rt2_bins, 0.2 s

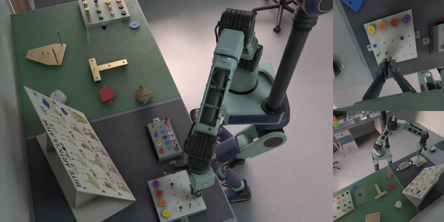R 240 497 56, 1 1 -100, 30 -95 -1, 4. Base. Camera 325 976 1138, 0 -60 -80, -100 1 -1

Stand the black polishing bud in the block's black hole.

0 128 128 138 128 128 128 255 128 128 128
